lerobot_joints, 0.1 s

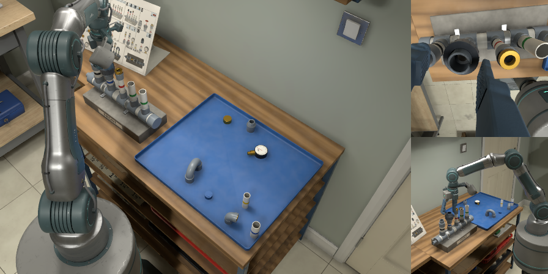R joints -39 28 83 0 68 -119, 490 377 238, 0 1 -100, -38 -93 -1, 66. Torso joints 96. Base. Camera -138 -607 1209, 48 40 -78, 65 -76 1
{"j1.pos": -39.2, "j2.pos": 28.4, "j3.pos": 83.4, "j4.pos": 0.5, "j5.pos": 67.8, "j6.pos": -119.0, "grip.pos": 73, "t1.pos": 96.0, "forward.pos": 0.0, "left.pos": 0.0, "turn_left.pos": 0.0}

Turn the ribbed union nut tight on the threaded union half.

{"j1.pos": -38.3, "j2.pos": 29.8, "j3.pos": 80.9, "j4.pos": 0.0, "j5.pos": 69.0, "j6.pos": -146.8, "grip.pos": 73, "t1.pos": 96.0, "forward.pos": 0.0, "left.pos": 0.0, "turn_left.pos": 0.0}
